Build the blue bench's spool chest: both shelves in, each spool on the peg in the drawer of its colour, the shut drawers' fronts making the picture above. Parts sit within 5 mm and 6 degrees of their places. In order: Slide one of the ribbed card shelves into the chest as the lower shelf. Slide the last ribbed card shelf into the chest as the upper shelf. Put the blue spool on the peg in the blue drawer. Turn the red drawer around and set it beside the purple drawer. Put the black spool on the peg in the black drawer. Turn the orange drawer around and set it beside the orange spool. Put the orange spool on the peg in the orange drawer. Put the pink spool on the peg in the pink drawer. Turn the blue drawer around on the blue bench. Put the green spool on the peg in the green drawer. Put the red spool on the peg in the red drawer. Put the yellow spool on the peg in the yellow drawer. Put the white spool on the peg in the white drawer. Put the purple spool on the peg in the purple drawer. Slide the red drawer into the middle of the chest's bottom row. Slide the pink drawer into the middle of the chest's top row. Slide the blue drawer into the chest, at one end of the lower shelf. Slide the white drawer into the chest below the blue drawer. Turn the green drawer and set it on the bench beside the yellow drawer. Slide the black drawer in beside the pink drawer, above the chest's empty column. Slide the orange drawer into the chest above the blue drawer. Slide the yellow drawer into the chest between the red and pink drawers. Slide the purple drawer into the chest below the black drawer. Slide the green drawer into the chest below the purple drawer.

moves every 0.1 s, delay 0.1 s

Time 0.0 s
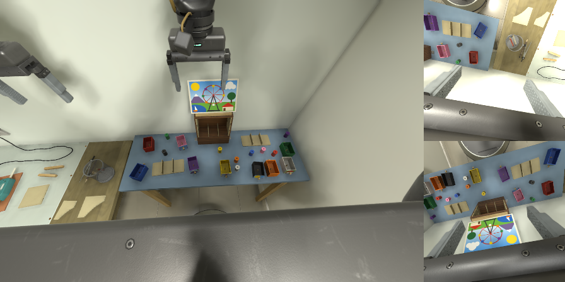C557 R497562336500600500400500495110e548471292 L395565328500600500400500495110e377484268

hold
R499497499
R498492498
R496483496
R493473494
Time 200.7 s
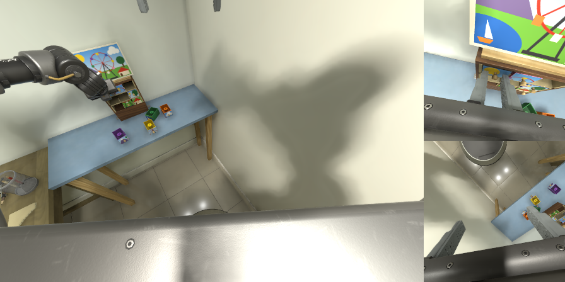C557 R492520332500600500400500495110e541465274 L379613396463571560585498553023e375538306

L514503490
L522507490
L532513493
L539518498e524506522
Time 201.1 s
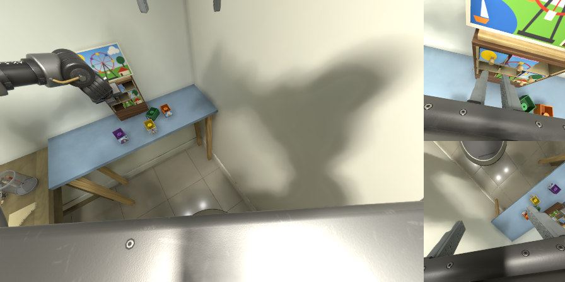C557 R492520332500600500400500495110e541465275 L387615392463571560585498553023e376538307

L543522501500500501500
L546524503
L547524504
L546523504499500500500
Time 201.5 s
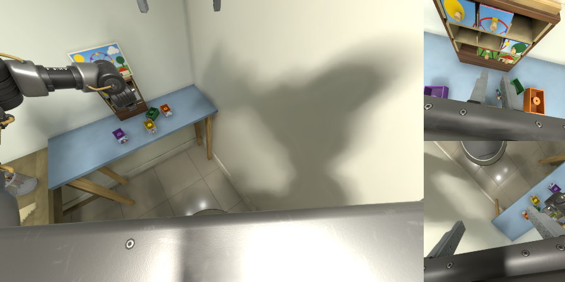C557 R492520332500600500400500495110e541465274 L405625393463570561585499553023e388542317

L546524504
L547525504e544518518
L547524504
L545522504500501501500
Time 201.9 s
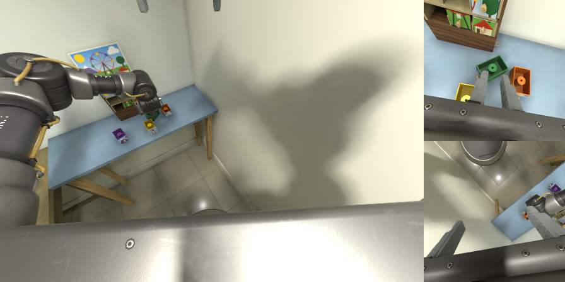C557 R492520332500600500400500495110e541465274 L428637395463571560585499553023e410552327

L541521503
L535518503
L525513502
L515507501
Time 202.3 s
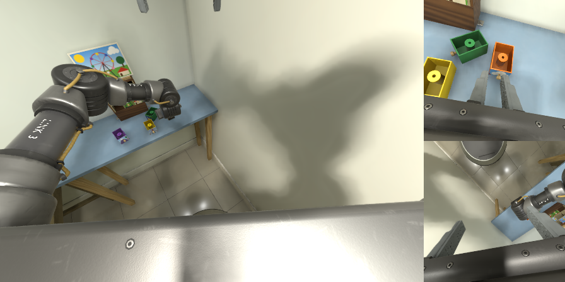C557 R492520332500600500400500495110e541465274 L443645396463571560585500553023e424560330

L507503500
hold
hold
hold
L499503502
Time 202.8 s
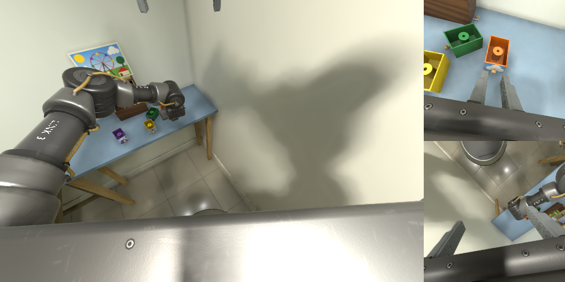C557 R492520332500600500400500495110e541465274 L445646396463571560585500553023e426561331

L497507504
L496512506
L495514507
L495515507
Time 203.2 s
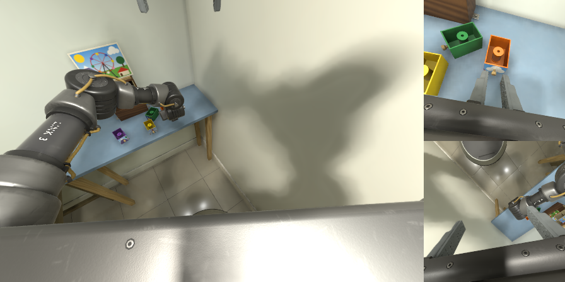C557 R492520332500600500400500495110e541465274 L444649397463571560585500553023e426563330

L496513507
L497510505
L498506503500500500484
L499503501
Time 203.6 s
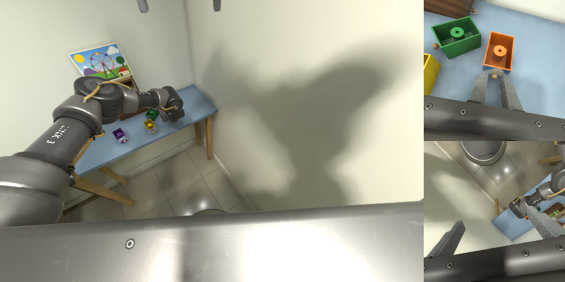C557 R492520332500600500400500495110e541465274 L442654400463571560585500553023e428567330

L500502500
hold
L500500500
hold
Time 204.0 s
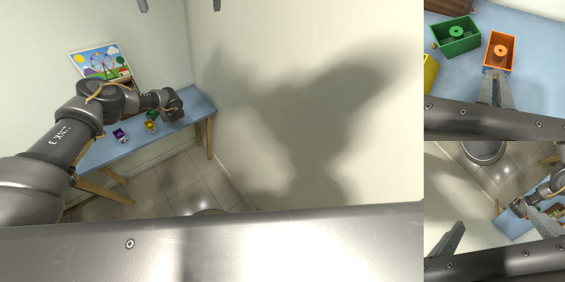C557 R492520332500600500400500495110e541465274 L442655401463571560585500553008e428568330

L500500500500500500497
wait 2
L500496500
L500491500
L498483500
L495475498e492479502
L489468495
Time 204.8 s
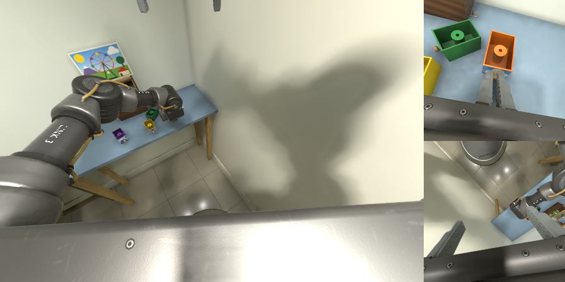C557 R492520332500600500400500495110e541465274 L441650400463571560585500553008e426562330

L483464493
L475463490
L469463488500499500500
L467462487
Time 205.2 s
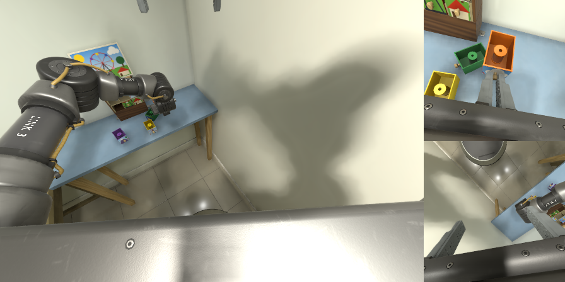C557 R492520332500600500400500495110e541465274 L435637398463571560585500553008e417553329

L467463487
L468465489
L470467492
L475475497
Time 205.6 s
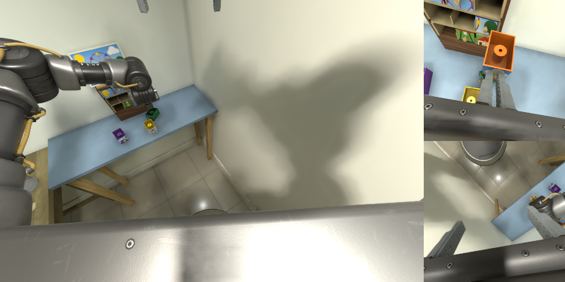C557 R492520332500600500400500495110e541465274 L420621392462571560585500553008e401542324

L481483502
L488492505
L494497505
L497500503
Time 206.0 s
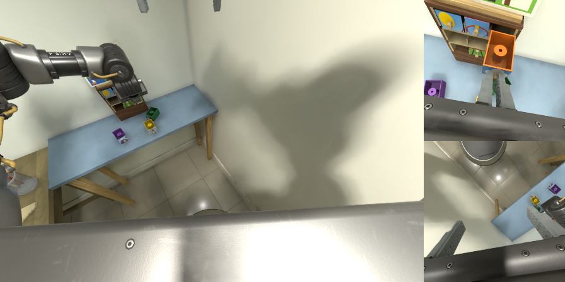C557 R492520332500600500400500495110e541465274 L412613393462571560585500553008e394537320

hold
hold
hold
hold
hold
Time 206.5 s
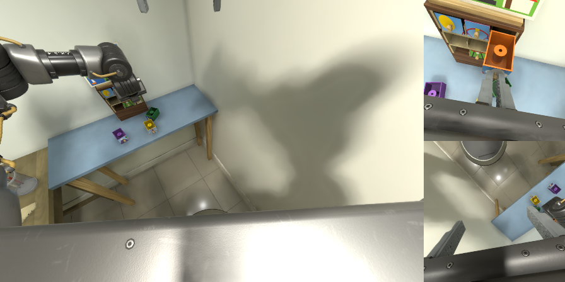C557 R492520332500600500400500495110e541465274 L411613393462571560585500553008e393537319

L501500500
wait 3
L500500501
L499499503500499501500
L498499504
L498499504
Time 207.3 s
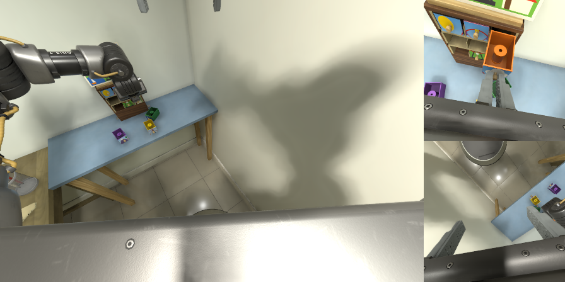C557 R492520332500600500400500495110e541465274 L411613394461570560584501554008e394537320

L497500505e502498501
L497500505
L498499504500500500500
L499499502
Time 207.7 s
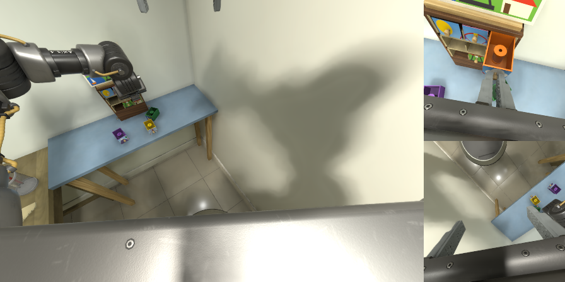C557 R492520332500600500400500495110e541465274 L410613396461570559584501554008e395537320

hold
hold
L499500502
L496500506
L493500510
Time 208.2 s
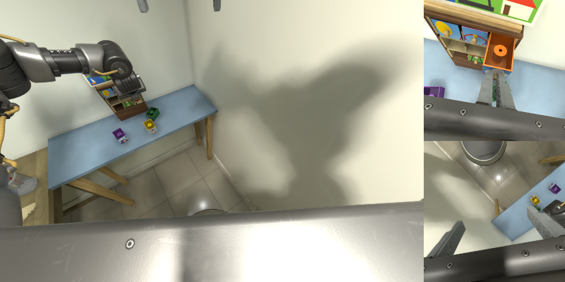C557 R492520332500600500400500495110e541465274 L409613397461571559584501554008e395537320

L491500514
L490500516
L490500515
L490499515
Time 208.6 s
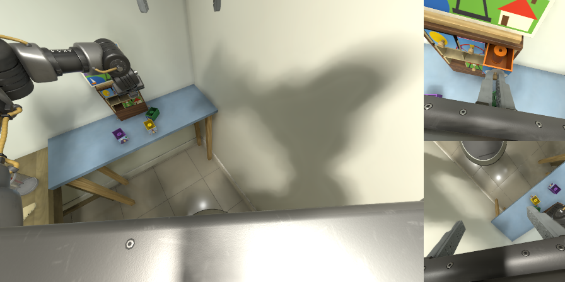C557 R492520332500600500400500495110e541465274 L405613403461571559584501554008e395538321

L491499514
L493500511
L495500508
L497500505
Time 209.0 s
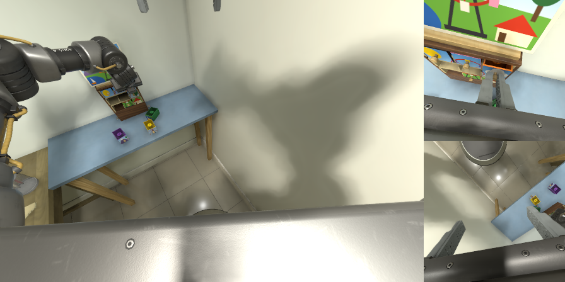C557 R492520332500600500400500495110e541465274 L402613409461571559584501554008e396539321

L499500502
L500499501
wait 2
L500500500500500500515
hold
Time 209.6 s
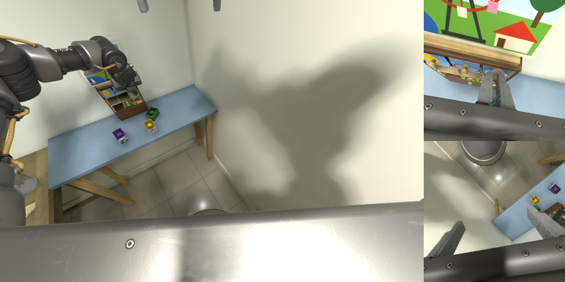C557 R492520332500600500400500495110e541465274 L401613410461571559584501554008e397540322

hold
hold
hold
hold
L502500497
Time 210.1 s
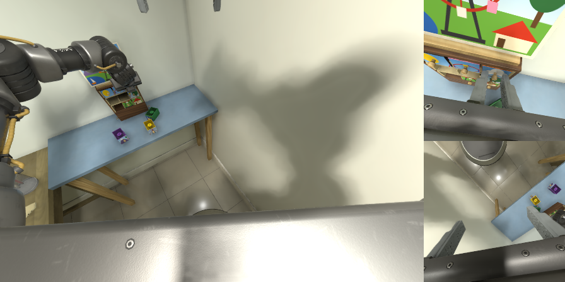C557 R492520332500600500400500495110e541465274 L401613410461571559584501554023e397540322

L505500492
L510503485
L514508478
L518516472
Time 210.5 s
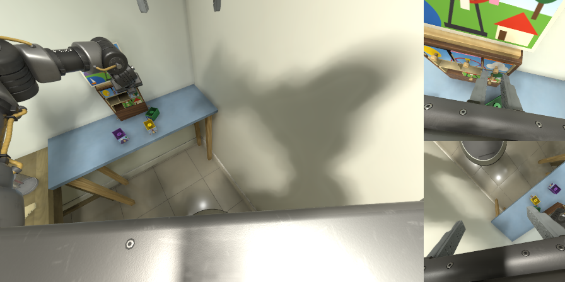C557 R492520332500600500400500495110e541465274 L404614405461571559584501554023e395540321

L521522467e501506502
L522526466
L522528465500499500500
L522529465
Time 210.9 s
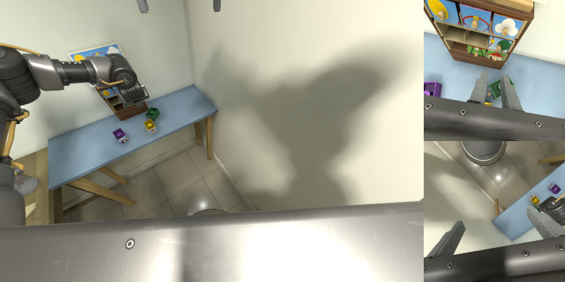C557 R492520332500600500400500495110e541465274 L412623393461570559584501554023e395542321

L523529465e515517507
L523529465e523511510
Re500501500 L522529465e530505513
L520526469500499499500e531506512
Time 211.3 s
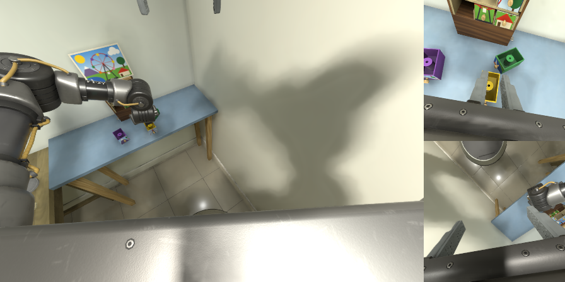C557 R492522332500600500400500495110e542465275 L422638376461570559584501555023e405551326

L517522473e530506511
L512514481e524504507
L507509488e516502505
L503505494e508501502
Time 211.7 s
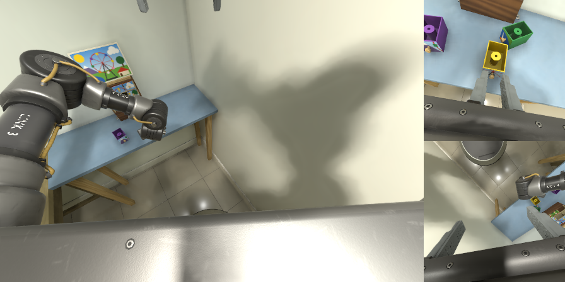C557 R492520332500600500400500495110e541465274 L428645366461570559583500555023e414551329

Le503499502
hold
hold
L499504503
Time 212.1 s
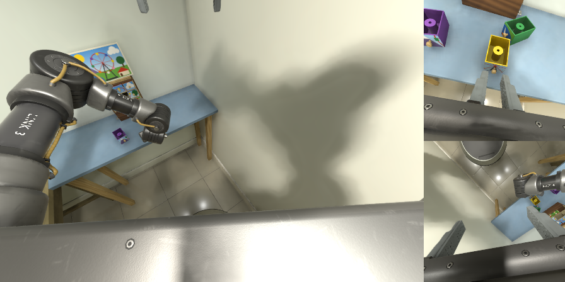C557 R492520332500600500400500495110e541465274 L429646365461571559583500555023e416551329

L496509506
L494516509
L494519510
L495515508
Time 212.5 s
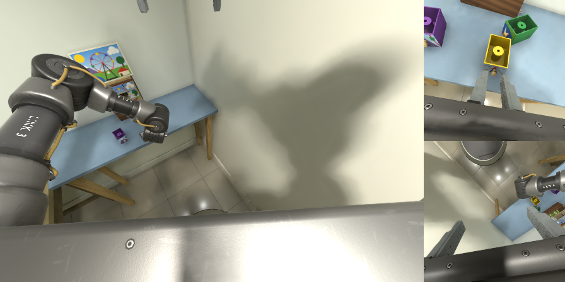C557 R492520332500600500400500495110e541465274 L427650367461571559583500555023e415554329

L496510505500500500484e492511497
L498505502
hold
hold
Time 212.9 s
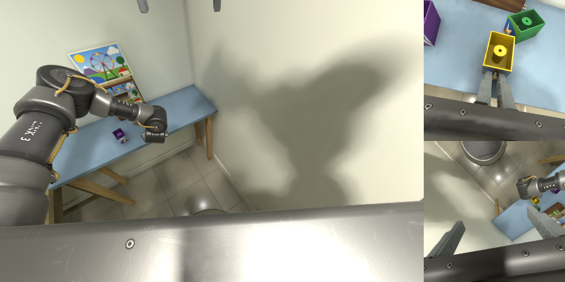C557 R492520332500600500400500495110e541465274 L426655370461571559583500556009e413559328

hold
L501501500500500500497
hold
hold
L500497500
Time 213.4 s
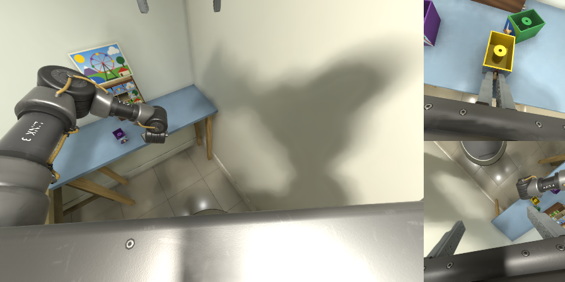C557 R492520332500600500400500495110e541465275 L426655370460570559583500556008e413559328

L499492501
L495484503
L490477505
L483471510500501500500
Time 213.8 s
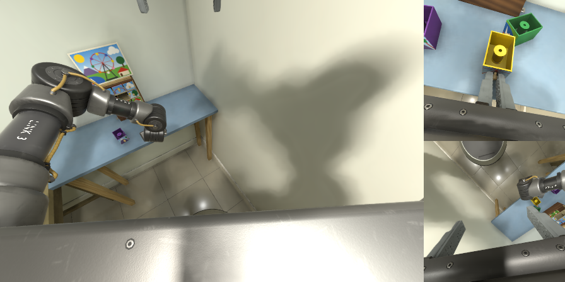C557 R492520332500600500400500495110e541465274 L425652370461571559583500555008e411556328

L477469513e469478489
L472468516e464481484
L469468517500501500500e463482482
L470469518e464487479
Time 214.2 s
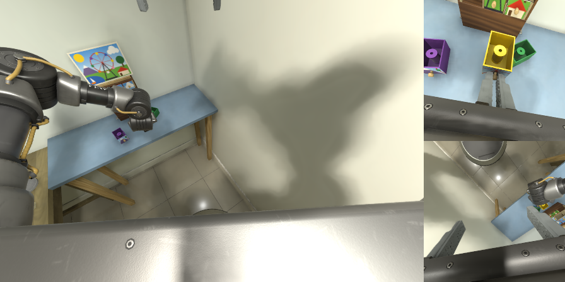C557 R492520332500600500400500495110e541465274 L416638375461571559584500555008e399546323

L472473517e470491481
L477479516
L482486515500501500500
L489493511
